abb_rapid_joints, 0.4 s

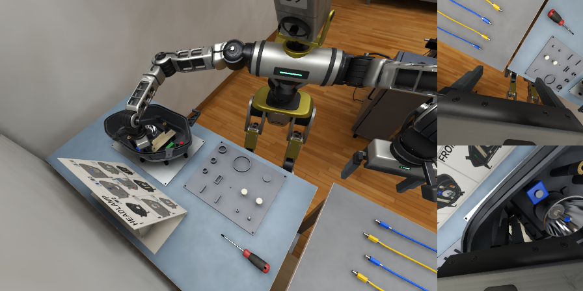R joints 56 78 -64 81 -96 83 45, 404 -521 92, -1 0 -100, -69 -73 1, 8. L joints 124 44 -103 87 -66 103 -138, 459 240 366, 0 0 -100, 0 -100 0, 110. Torso joints 393. Base. Camera 763 -15 836, -52 -23 -82, -32 94 -7
T_ROB_R: MoveAbsJ [56.1,77.9,-63.5,80.9,-95.6,82.8,45.0], vmax, fine, tool0;
T_ROB_R: g_MoveTo 7.8;
T_ROB_L: MoveAbsJ [124.4,43.9,-103.1,86.5,-66.2,102.6,-137.6], vmax, fine, tool0;
T_ROB_L: g_MoveTo 110.0;
Set_torso [393.1];
Set_base [0.0,0.0,0.0];

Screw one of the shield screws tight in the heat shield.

T_ROB_R: MoveAbsJ [57.7,78.0,-65.6,81.7,-95.4,82.3,-9.4], vmax, fine, tool0;
T_ROB_R: g_MoveTo 22.8;
T_ROB_L: MoveAbsJ [124.4,43.9,-103.1,86.5,-66.2,102.7,-137.6], vmax, fine, tool0;
